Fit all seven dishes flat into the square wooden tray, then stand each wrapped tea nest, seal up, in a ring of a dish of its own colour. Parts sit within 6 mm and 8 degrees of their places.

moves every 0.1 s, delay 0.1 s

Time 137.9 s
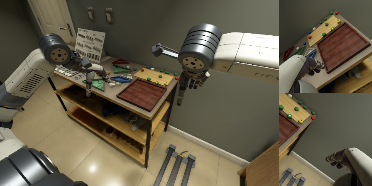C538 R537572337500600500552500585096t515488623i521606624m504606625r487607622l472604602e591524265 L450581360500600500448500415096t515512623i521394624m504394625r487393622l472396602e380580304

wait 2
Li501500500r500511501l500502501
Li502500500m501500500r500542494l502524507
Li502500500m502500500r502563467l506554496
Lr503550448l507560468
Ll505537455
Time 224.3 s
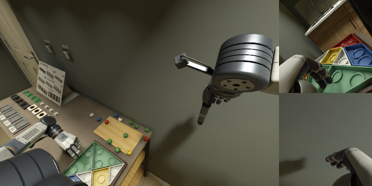C538 R548572316500600500559500580096t515488623i521606624m504606625r487607622l472604602e604522252 L408670328533593485419537546017t515469624i524437626m506438626r490458560l479462557e379602278

hold
Ll500499501
Lr500500501
Lt500501500i500498501m500501499
Lt499510502i499487503m500507494
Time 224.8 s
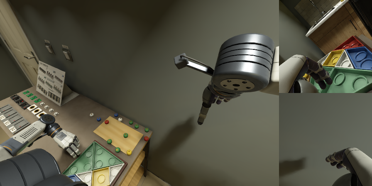C538 R548572316500600500559500580096t515488623i521606624m504606625r487607622l472604602e604522252 L408668328533593485419537546016t515469624i524438625m506438626r490460566l479461558e378601277

Lt500525502i498472502m499518476
Lt500536499i495465498m500517461l500500501
Lt501533497i495471496m500509464
Li494484496m501500476
Lt500509498m501499489
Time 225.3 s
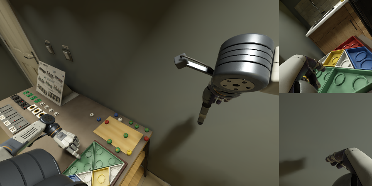C538 R548572316500600500559500580096t515488623i521606624m504606625r487607622l472604602e604522252 L408668328534593484419537546065t515507624i518397625m505457583r490460566l478461559e378601277

Lm501500495
Lm500500498
L503501502500500501500t500488501i499508500
L513503509501500503500i499512500m500500499e501499506
L526503517503501506500t500486501i500512500
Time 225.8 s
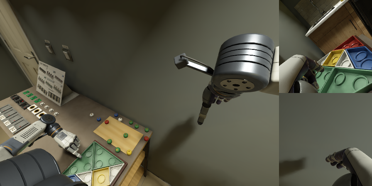C538 R548572316500600500559500580096t515488623i521606624m504606625r487607622l472604602e604522252 L409668329533593485419536546061t515505624i515403626m506456575r490460566l478461559e378601277

L538502525504501509500t500488500i500511500
L545501529505501511500t500487500i500513500
L548500531506501512500t500488500i500512500
L548501531506501512500t500499500i500501500
L549504531506502511500t501487498i502513498m500500498r500500499l501500499
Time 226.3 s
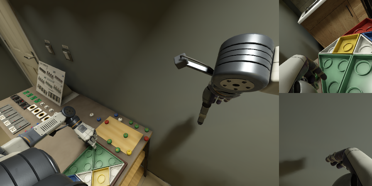C538 R548572316500600500559500580096t515488623i521606624m504606625r487607622l472604602e604522252 L428669342516598492415518550032t515487624i515422625m506456574r490460566l478461559e382603286

L546508530506502510500t500498500i500503500m499500500r500500501l501500500
L538514525505501509500t500497500m500500501
L527515518504500506500t499500501m500500501r500500501l500500501
L514510508502500503500t500499500
hold
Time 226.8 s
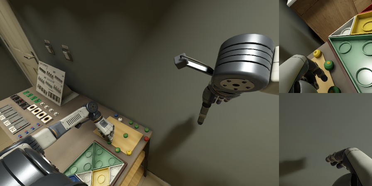C538 R548572316500600500559500580096t515488623i521606624m504606625r487607622l472604602e604522252 L446675354500600499415501552026t515482624i515425625m506457574r490460567l479461560e394609299

L500501500
L500500500
hold
L501506500
L501515500
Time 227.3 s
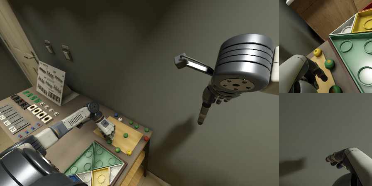C538 R548572316500600500559500580096t515488623i521606624m504606625r487607622l472604602e604522252 L447675355500600500415500552026t515481624i515425625m506457574r490460567l479461560e395610300

L501518500
L500514501501500500500
L500508500
hold
hold
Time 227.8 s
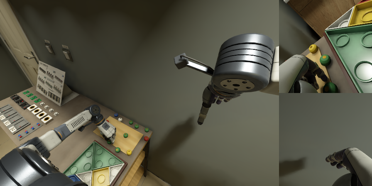C538 R548572316500600500559500580096t515488623i521606624m504606625r487607622l472604602e604522252 L447682355500600500415500552026t515481624i515425625m506457574r490460567l479461560e398612300

hold
L499501500t500495500i500505500
L499502501
L500502500i500505500
Lt500496500i500505500
L500497500
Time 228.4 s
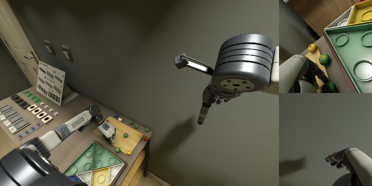C538 R548572316500600500559500580096t515488623i521606624m504606625r487607622l472604602e604522252 L447682355500600500415500552019t515477624i515429625m506457574r490460567l479461560e398612300

L500492500t500499500i500501500
L500482500t501489498i502512497m500500499r500500498l500500499
L500475498t502475492i504525491m500500497r500500497l500500497
L497475490t503466486i505534485m500500497r500500497l501500497
L494480478t503469488i504530487m500500497r500500497l501499497
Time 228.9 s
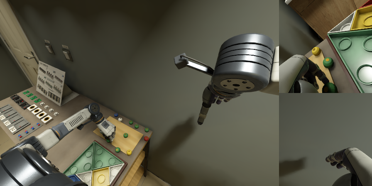C538 R548572316500600500559500580096t515488623i521606624m504606625r487607622l472604602e604522252 L447676354500600500415500552013t515473624i516434625m506457573r490460565l479461558e395610300

L492487466500501500500t504471489i504529488m500500497r500500497l501499497
L490491458t504474491i503527489m500500497r500500497
L489496455499501500500t503479493i504522492m500500497r500500497l500500498
L490500455499501500500t502485495i502516495m500500497r500500497l500500498
L491505459t503488497i498513496m500500497l500500498
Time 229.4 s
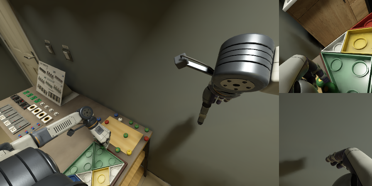C538 R548572316500600500559500580096t515488623i521606624m504606625r487607622l472604602e604522252 L443670338500600501415499553012t515472624i519434625m506456568r491460560l479460554e383602288

L492509464t503490498i501511498m500500497r500499498l500499498
L494510474
L496510483500501500500t501488497i502512497m500499498r499499499
L498513491t500490498i501510497r499499499l500499499
L499517497t500493498i500507498m500499499
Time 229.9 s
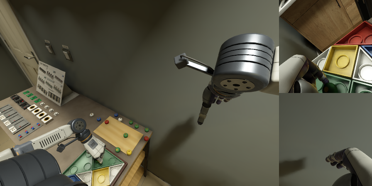C538 R548572316500600500559500580096t515488623i521606624m504606625r487607622l472604602e604522252 L440673322500600501416499554014t516474624i516434626m506456564r490459557l479459552e377600276

L500516500499500500500t500494499i500505499r500498499l500499500
L500512501m500500501r500499500l500500501
L500507500t501490498i502509498r500499500
hold
Lt500491498i501510497m500500499r500499499l500500499
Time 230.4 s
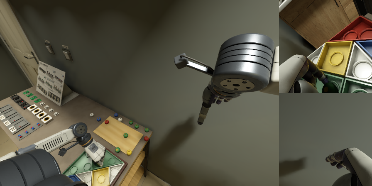C538 R548572316500600500559500580096t515488623i521606624m504606625r487607622l472604602e604522252 L439680321500600500416500555015t516474624i515433626m506455564r490458557l478458552e379603275

Lt500492498i501509498
hold
Lt500496499i500504499m500500501
L500501500t501500500i501500500m500500501r500500501l500500501
L500501501t500502500i500498500
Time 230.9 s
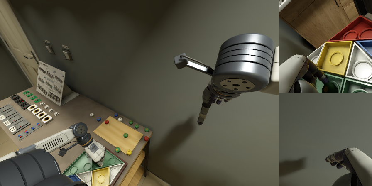C538 R548572316500600500559500580096t515488623i521606624m504606625r487607622l472604602e604522252 L439680321500600500416500555015t516474624i515433626m506455563r490457556l478458551e379603275

L501501501t500504500i500496500
L501501501t500503500
L501500501i500497500
L500493501
L500482501
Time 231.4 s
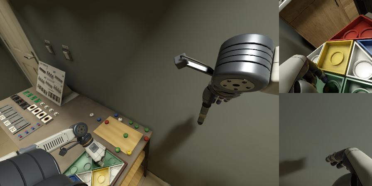C538 R548572316500600500559500580096t515488623i521606624m504606625r487607622l472604602e604522252 L439680322500600500416500555020t516478624i515429625m506455564r490457557l478458552e379603276

L506477503t500499500i500499500m500501504r500502503l501501502e494488505
L517479506m500501507r500501504l501501503
L530484511m500501507r500502506l501503504
L540488516500499500500t499500500m500500506l501502503
L546492519r500501504l501501503
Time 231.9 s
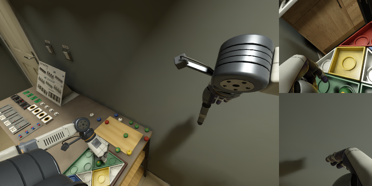C538 R548572316500600500559500580096t515488623i521606624m504606625r487607622l472604602e604522252 L446671324500600500416500555020t516477624i515428625m506457570r490459561l478460555e379601281

L549496519
L548501519500499499500m500500501r500500502l500500502
L548507518m500500501
L543512516l500500501
L536516513501499500500
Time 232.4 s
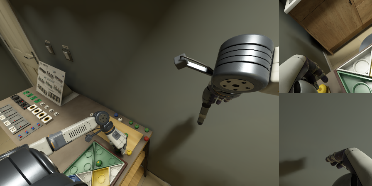C538 R548572316500600500559500580096t515488623i521606624m504606625r487607622l472604602e604522252 L469670333500600500415500553020t515477624i515428625m506457574r490460565l479461559e393612294

L524514509
L511507504l500500501
hold
hold
hold
